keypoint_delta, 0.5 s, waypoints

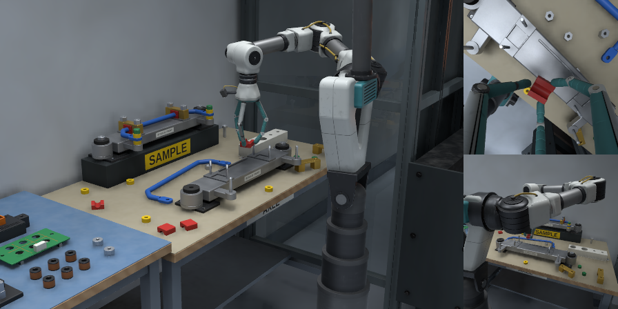R 54 660 2111, 0 100 0, 40 0 92, 42, tips 0 -27 199, 24 14 200, -24 14 200. Base. Camera 1648, 0 32 95, 100 0 0

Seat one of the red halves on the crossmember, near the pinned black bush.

R548513616500499519503499483t500499500i491499498m509499498 B500500500
